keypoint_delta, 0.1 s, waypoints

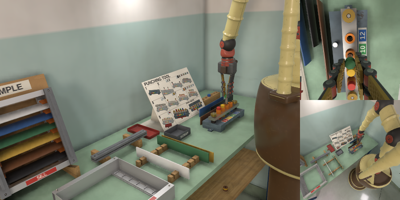R 400 498 1461, 0 100 0, 73 -1 -68, 20. Base. Camera 1483, -2 33 94, 100 7 0

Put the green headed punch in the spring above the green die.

R500509499515500487486500514 B500500500
